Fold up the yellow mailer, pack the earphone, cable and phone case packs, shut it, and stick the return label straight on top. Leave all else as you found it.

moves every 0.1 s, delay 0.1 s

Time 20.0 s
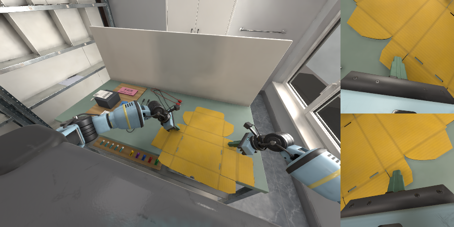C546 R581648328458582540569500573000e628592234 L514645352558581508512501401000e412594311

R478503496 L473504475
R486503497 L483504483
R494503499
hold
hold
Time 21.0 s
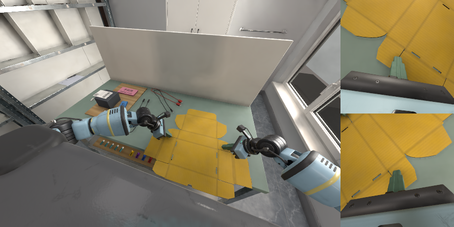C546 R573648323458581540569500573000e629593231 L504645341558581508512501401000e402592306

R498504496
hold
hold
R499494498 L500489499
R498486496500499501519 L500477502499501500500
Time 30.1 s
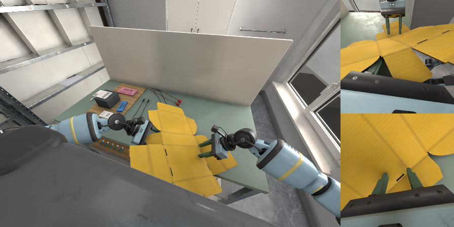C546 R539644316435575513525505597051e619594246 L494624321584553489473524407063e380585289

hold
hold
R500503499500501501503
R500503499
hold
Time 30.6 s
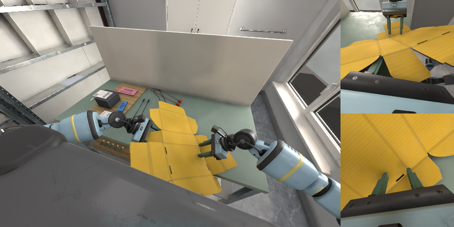C546 R540644317436575515526504596053e620595246 L494624322584554489472524407063e381585291

hold
hold
R498505498500500500497 L495508501498497502493
R496507498 L490515501495494503485
R495507498 L488518500493493502500
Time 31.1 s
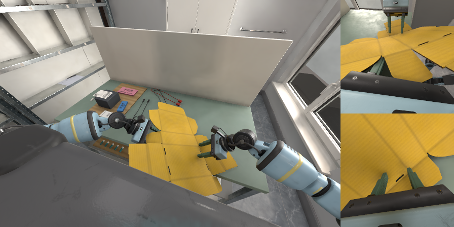C546 R539644317436575515527503596053e619595246 L492627323583555491476520405048e380584290

R495506498 L489520499493492503492
R496506497 L491521499493491503500
R496506498 L493520500493492503493
R497506498 L494520501494493503500
R497506499 L496520501494493503497
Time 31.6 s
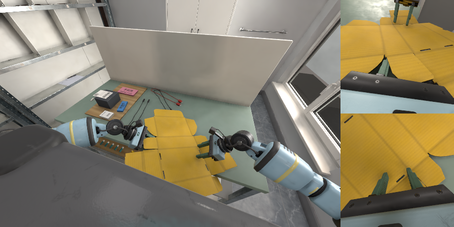C546 R538646316436575515526503596050e618596247 L487637323581558495488508401033e379584288

R498506499 L496518500495494502500
R498506498 L495514500497496501500
R499506498 L482508501
R499507499 L467501502500500501496
R499507499 L456495502500500500500
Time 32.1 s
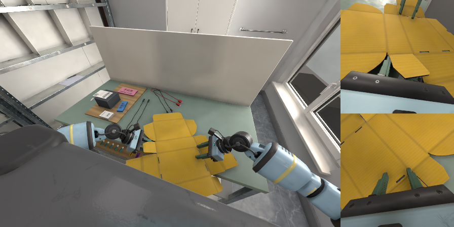C546 R537647316436575515526503596050e618597246 L481643323580559497496501400026e377585286

R499507499 L453490503500500500493
L465480506500498505500
L482472510499496509494
L498476519499495510500
L509487529500494511495
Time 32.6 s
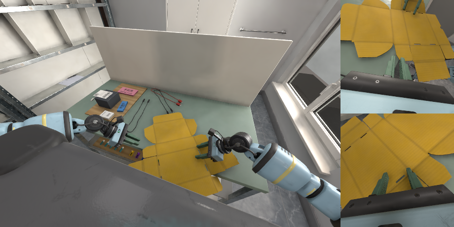C546 R537648317436575516527502596050e618597247 L464633328573568501501500400013e369567282

L517499534500494511500
L520508533499494511494
L521517528500494511500
L519522521500495511500
L512516512500497507500
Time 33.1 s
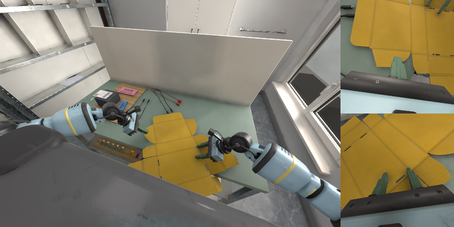C546 R537648317436575516527502596050e618597246 L473637343559580507510501401000e378580291

hold
L499501501
hold
L499502501
L498508503
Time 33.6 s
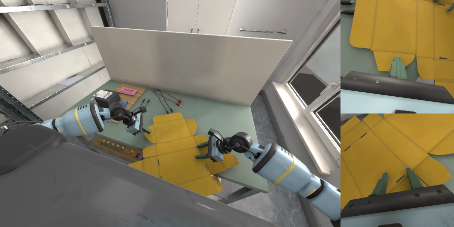C546 R537648317436575516527502596050e618597246 L475639345556583508512501401000e383584294

R499504498499499500490 L497514505
R499496498 L498514503
R501486497498501500487 L499510501
R508483498499507500500
R514490497499513498490 L500502499
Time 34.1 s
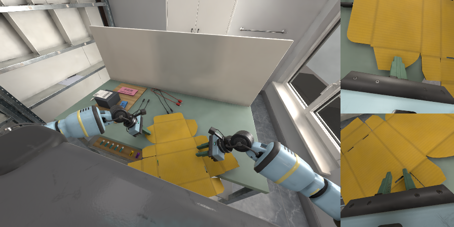C546 R538643316437576518531503595030e620595245 L474645346556582508512501401000e384586293

R517496498499516497500
R518497499499516497490
R518499498499516497500
R518502498500516496490
R518504498500517496500
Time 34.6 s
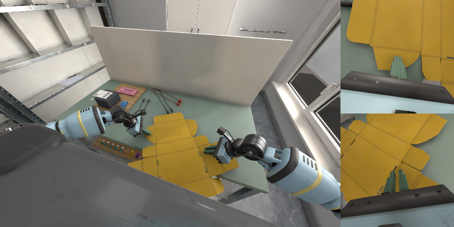C546 R547642315448579533555501583004e625593239 L474645346556582508512501401000e384586294

R516506499499516497500
R510513499499509498500
R503518500500503499500
R500515500
R501510498 L502501501
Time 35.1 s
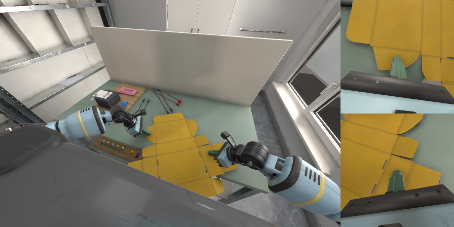C546 R553648315459581541569499572000e626595234 L474645346556582508512501401000e384586294

R508505492 L513501504
R517506485 L526501507
R521506481 L533501509
R521506480e513489480 L534501511
R520506480 L533500513
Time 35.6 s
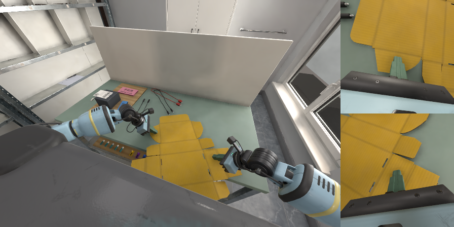C546 R559648309458580542569499572000e630594228 L485645349556582508512501401000e391591298

R519507481 L534501515
R516507482 L535501515
R514507483 L535501516
R512507485 L535501518
R511507488 L534501519
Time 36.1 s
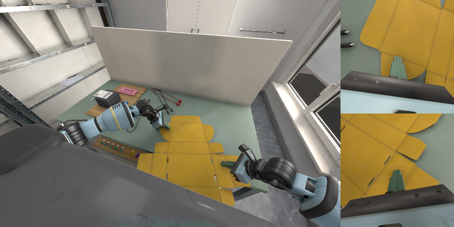C546 R567648301458580543569498572000e635589219 L504645358556582508512501401000e409597307

R510507491 L532501520
R508507494 L530501520
R507507497 L528502521
R507507501 L527502521
R508507505 L526502521
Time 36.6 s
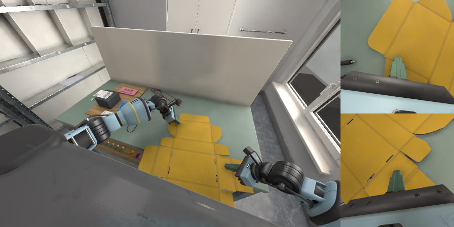C546 R570648299458580542569499572000e637587215 L520645369556582507512501401000e428597314

R508506507 L524502521
R506506506 L515502513
L505502505
hold
hold
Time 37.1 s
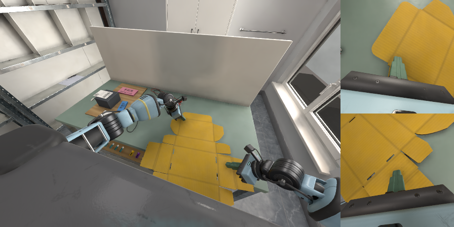C546 R571648301458581541569499572000e637587216 L527645375556582508512501401000e442594317

R503506504 L507501507
R503506506 L514501513
R504506507 L518501515
R504506507 L517501515
R503506506 L516501514
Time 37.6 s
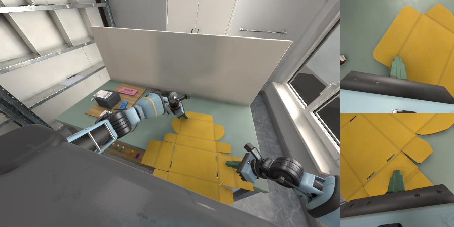C546 R572648303458581541569499572000e637587218 L534645381556582508512501401000e454591319

R502505505 L514501512
R502505504 L509501507
L503501503500500500500
hold
hold
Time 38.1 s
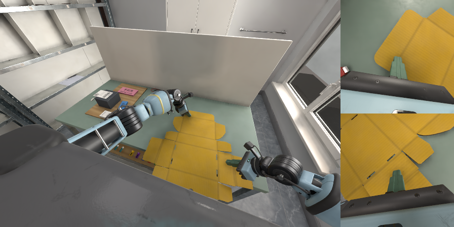C546 R573648304458581541569499572000e636587218 L538645384556582508512501401000e462587318

R501496501 L500487501
R498488500500499500524 L498475500
R485487497503496504500 L485477493500501496500
R472495492505494507540 L470490484500503493500
R464501490507492509529e497507498 L461497479500505492500
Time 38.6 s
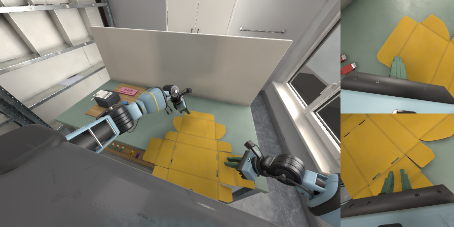C546 R568645303454578542567500575026e636586218 L533637381559580507511501401000e453588320

R461501490508491510539 L459496478500505490500
R460501489508491510500 L457496477500505490500
R459502488507491511534 L457496476499506490500
R460501488507490511500 L457495476499506490500
R460502488508490510500 L456496476500505490500
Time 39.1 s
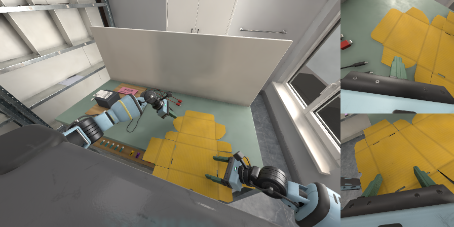C546 R545645296431559541551500586096e633594218 L508634368574568501500501400000e416597310

R471501492506494508500 L469497482500504492500
R488500496 L487499492
R498500499500499501500
hold
hold
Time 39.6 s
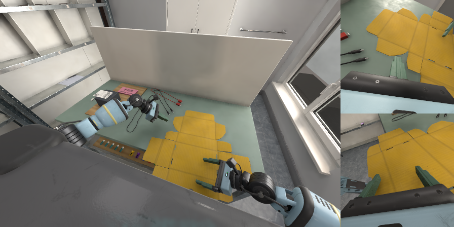C546 R537645294425552540546499589096e630597218 L500633363578562498497501400000e407598305

hold
hold
R500508500 L499501500
R499514501502500499500 L498500501
R498511500506500498500
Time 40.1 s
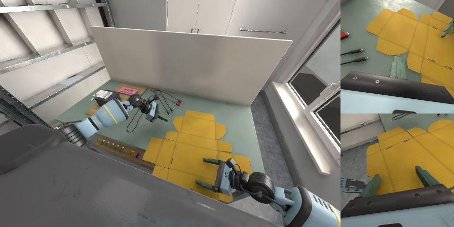C546 R537647294425552541546497589096e630598218 L499633363578563498497501400000e407598305

R500506499510500496500
R501507498513501494500
R501507499515501493500
R501507499516500493500
R501507500516500493500
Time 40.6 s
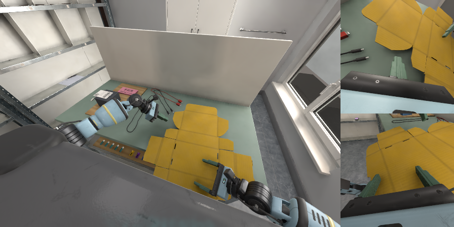C546 R536648293429546553545473585096e628602213 L499633363578563498497501400000e407598305

R501507500515501493500
R502506500513501493500 L504501500
R502505501508501496500 L522502496500501498500
L539501492500502495500
L538494493499502490500
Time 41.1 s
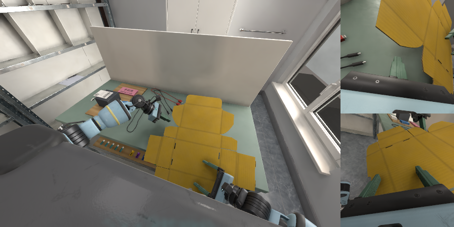C546 R536649293432538563543451576096e624607204 L506633362580561497496501400000e409599306

L527487495499502485500
L518487496499502483500
R501504502498500499500 L515489497498502483500
R502503502492500501500 L513491498498502485500
R503502502486501504500 L510493498499503487500
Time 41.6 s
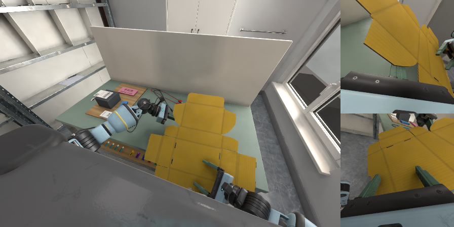C546 R536649293432540561543454578096e625607206 L519627359594534492491501400000e419608303

R502501502482501506500e512484522 L505495498499503492500
R501502501481500506500 L502498497499503497500
R502503501480500506500 L501497497500503499500
R503505501479500506500 L500498497500503500500
R503507501480500505500 L500498498500502501500
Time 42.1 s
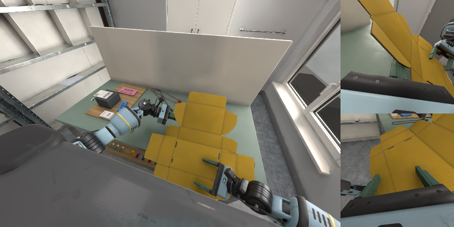C546 R536647294426548548546484587096e630598217 L520625358595527486486501401000e422609303

R503510501482500504500 L501498498500503501500
R502511500487500503500 L501497498500503500500
R501512499 L501498498500503500500
hold
L500499499
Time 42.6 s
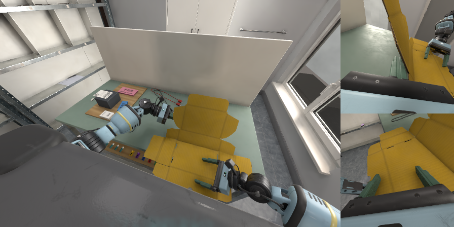C546 R537648295424550542546497589096e631596221 L520625357595527482481501402000e423608303

hold
hold
hold
L504494493500506501500
L506488483500512502500
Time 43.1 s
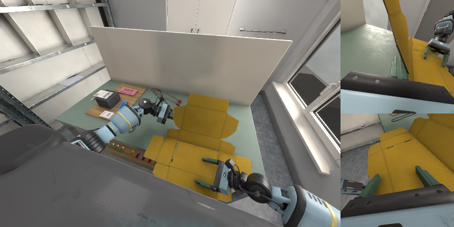C546 R537648295424550542546497588096e631596221 L520625356594528481480501402000e423608304

L500487472501511504500
L492492464502508506500
L487499461502505506500
L488505463502502506500
L490510470501500505500
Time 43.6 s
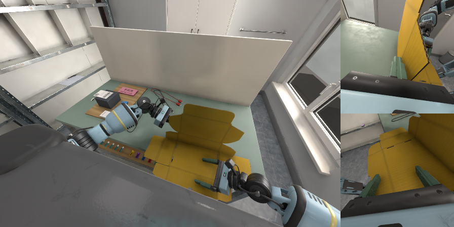C546 R537648295424550541547497588096e631596221 L517621337587538468465501406000e413606302

L492512477501500503500
L494512482
L496511488
L501502503499498501500
L506495520500497502500
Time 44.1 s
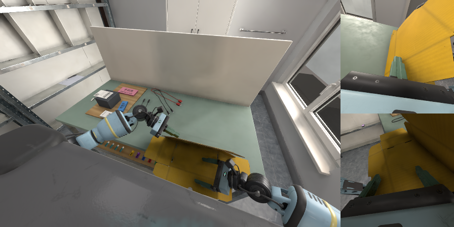C546 R537647295424549542546497589096e631596221 L515624329587539470467501406000e407607297

L510491536501498503500
L511493545501499504500
L510500549502500505500
R501510497 L508509546502500506500
L503514537502500507500
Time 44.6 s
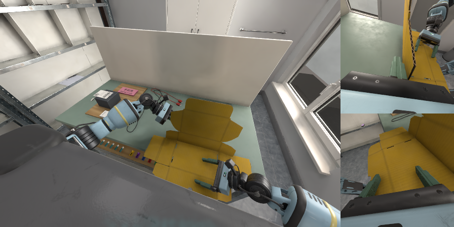C546 R537648295424550542547497588096e631596221 L519622349584546472468501405000e418603307

R501509497 L495515526502500507500
R501501497 L478506514502499504500
R501492500495499498484 L463495502502499501510
R500491514495497494500 L456490491504499500500
R500494527495494491468 L459491482506499499518
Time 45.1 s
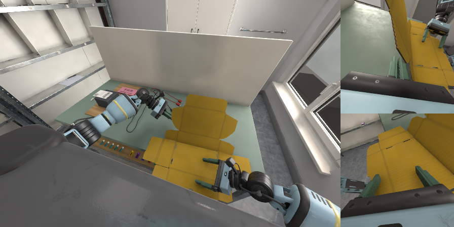C546 R537645295425553539545500589089e631595221 L508624357581553475469502405010e419598310

R501499532495492489500 L471496467508499498500
R501500533496492488480 L484499454508500499510
R501500533496492488500 L494502446508500499500
R501501530496493489500 L500504446508500499511
R501507519497496493500 L504507446508500499500
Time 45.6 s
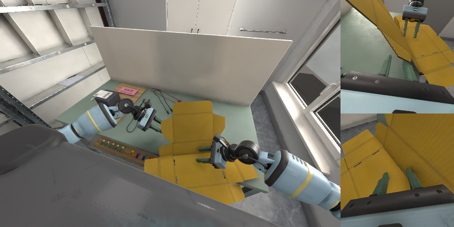C546 R537645313433571523531499595047e625592241 L497623335582555485471517406038e394597296

R501514507 L507508448508500498510
R501519502 L509510445508500499500e484502477
R501522501 L510510445507500499510
L510509447508500499500
R501511499 L510509449508500499510
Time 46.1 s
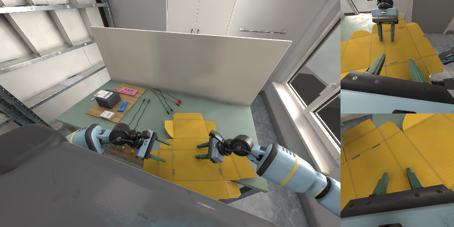C546 R537648317435573521529498596048e621592247 L501628306584554494473532409063e383597283

R501511499 L518513453508500499500
L527517461508499499511
L536522470508499499500
L539523478508499499500
L525514490505500500500
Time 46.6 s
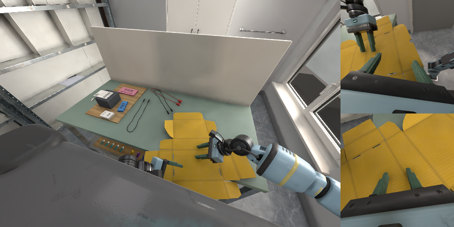C546 R537648317435573521529499596048e621592248 L517638283585552504475548416084e395618265

L508504498502500500500
hold
hold
hold
hold
L500501502
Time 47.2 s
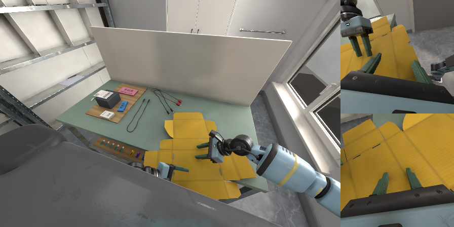C546 R537648317435573521529499596048e621592248 L519639282585552505475549417084e397620263

L500501503
hold
hold
hold
L491488512496496503486
L481477523492491507472
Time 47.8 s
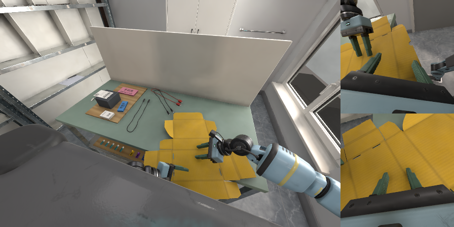C546 R537648317435573521529499596048e621592248 L519638283585553505476548416084e397620264

L479481532490489508500
L481491536489489508479
L482498539490489508500
L482502541490489508486
L483503541490490508500
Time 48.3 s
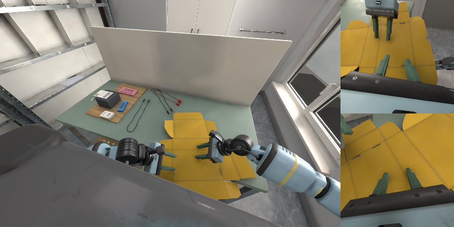C546 R537648317435573521529499596048e621592248 L508632301574566510488528405035e395615273

L483504540490490508486
L483505540490489508500
L485508539490489508485
L491518535490490508500
L496527528491490508500
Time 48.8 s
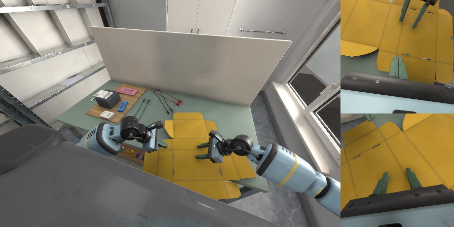C546 R537648317435573521529499596048e621592248 L499635322562578509505508400000e397611283

L499527516494494505500
L499520506498498502500
L500513501
R501509499500500499488 L500507500
R501498499
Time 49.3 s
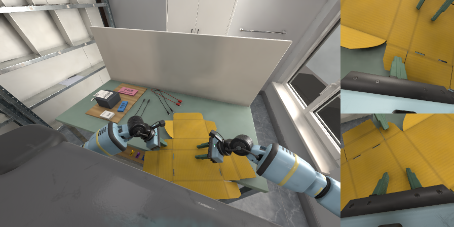C546 R537648317435573521529499596048e621592247 L498646328556582508512501401000e402613285

R503487498500502498482
R515481498500507498500e515484492 L500502500
R529485494499512497491
R537490492498515497500
R538492492498516497491
